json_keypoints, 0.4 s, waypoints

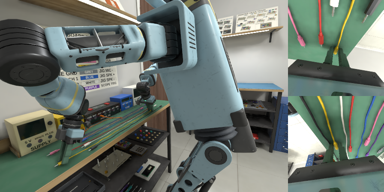R 354 -186 816, -1 -43 -90, 100 -2 0, 17. L 365 462 815, 1 42 -91, -100 2 0, 17. Base. Camera -157 659 1143, 54 -81 -22, -84 -54 -6
{"right": {"points": [354.6, -134.8, 924.8, 335.3, -185.8, 816.3, 372.5, -186.6, 816.4]}, "left": {"points": [363.5, 410.9, 923.9, 346.1, 462.0, 815.1, 383.4, 461.1, 815.1]}, "base": [0.0, 0.0, 0.000]}

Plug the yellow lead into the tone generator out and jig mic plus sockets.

{"right": {"points": [354.8, -135.4, 921.4, 343.8, -186.0, 812.6, 364.0, -186.5, 812.7]}, "left": {"points": [362.5, 411.2, 921.1, 354.4, 461.7, 812.1, 374.6, 461.1, 812.2]}, "base": [0.1, -0.1, 0.000]}
